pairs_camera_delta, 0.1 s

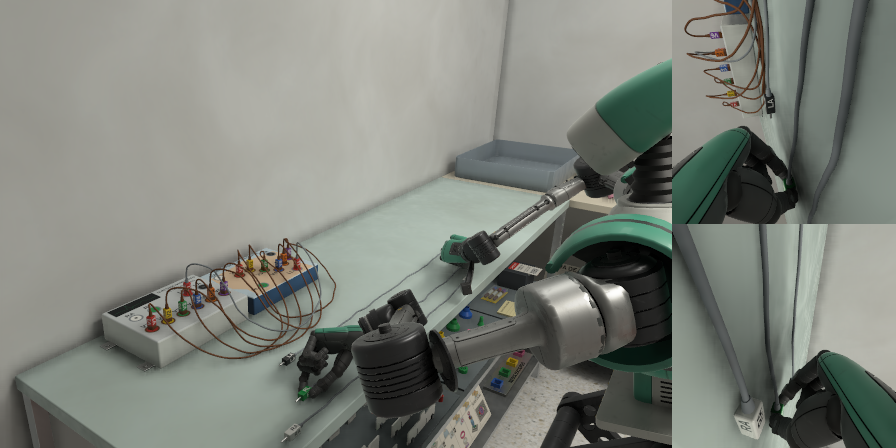R 343 110 1502, 46 32 83, -82 -21 53, 0, tips 15 36 124, 16 59 125, 6 44 71, -10 41 63, -21 39 57. L -46 292 981, -49 76 -44, 82 22 -53, 0, tips 15 -37 124, 15 -60 126, 7 -44 71, -10 -40 63, -21 -39 57. Base. Camera 1419, 2 -94 -34

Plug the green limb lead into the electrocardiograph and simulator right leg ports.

R: position x=-1 y=-5 z=-3 grip=-1 thumb thumb_x=+1 thumb_y=+11 thumb_z=-4 index index_x=+2 index_y=-11 index_z=-3 middle middle_x=+0 middle_y=+0 middle_z=-2 ring ring_x=+0 ring_y=+0 ring_z=-2 little little_x=+0 little_y=+0 little_z=-2 | L: position x=+1 y=-4 z=-2 rotation rx=-0.1 ry=+0.1 rz=-0.2 thumb thumb_x=+1 thumb_y=-11 thumb_z=-4 index index_x=+2 index_y=+12 index_z=-4 middle middle_x=+0 middle_y=+0 middle_z=-3 ring ring_x=+0 ring_y=+0 ring_z=-2 little little_x=+1 little_y=+0 little_z=-3 | base forward=+0 left=+0 turn_left=+0.0
